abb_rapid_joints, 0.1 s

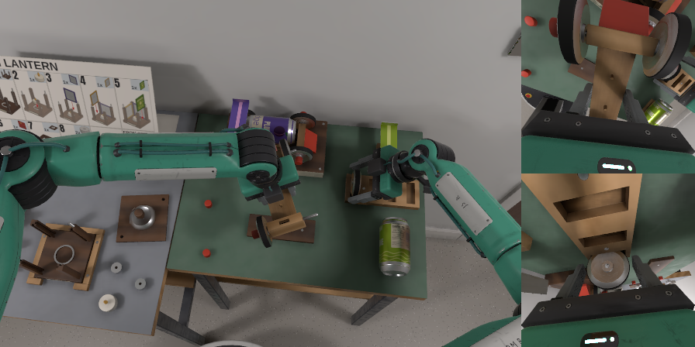R joints 34 65 -54 84 -68 59 99, 561 -406 37, 14 62 -77, -98 21 0, 78. L joints 87 -6 -102 82 87 -67 -81, 503 -214 154, 3 -18 -98, 16 -97 18, 51. Torso joints 746. Camera 142 -183 1046, 42 0 -91, -9 -100 -4
T_ROB_R: MoveAbsJ [34.4,64.7,-53.8,83.7,-68.4,59.0,99.2], vmax, fine, tool0;
T_ROB_R: g_MoveTo 78.5;
T_ROB_L: MoveAbsJ [86.9,-6.2,-102.3,81.9,87.0,-67.3,-81.3], vmax, fine, tool0;
T_ROB_L: g_MoveTo 51.3;
Set_torso [746.4];

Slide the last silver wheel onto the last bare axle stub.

T_ROB_R: MoveAbsJ [34.4,64.6,-53.7,83.6,-68.3,59.1,99.1], vmax, fine, tool0;
T_ROB_R: g_MoveTo 38.5;
T_ROB_L: MoveAbsJ [86.9,-6.2,-102.2,82.0,87.0,-67.4,-81.3], vmax, fine, tool0;
T_ROB_L: g_MoveTo 41.4;
